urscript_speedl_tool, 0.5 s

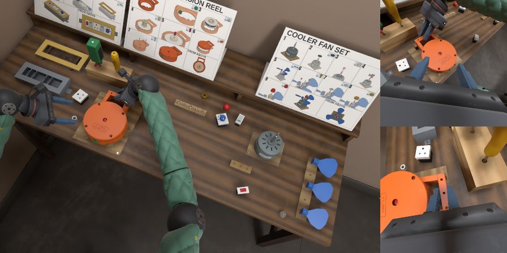R -197 1134 661, -61 76 23, 36 0 93, 18. L -335 1001 506, 71 67 23, 30 0 -95, 68. Base. Camera 1201, 8 90 42, 100 -9 0

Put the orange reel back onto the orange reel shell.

speedl(in_tool([-0.011, 0.000, 0.014, 0.00, 0.00, 0.00]), a=5) # right
rq_move(255) # right
speedl(in_tool([0.000, 0.000, 0.000, 0.00, 0.00, 0.00]), a=5) # left
rq_move(96) # left
set_base([0.000, 0.000, 0.000])
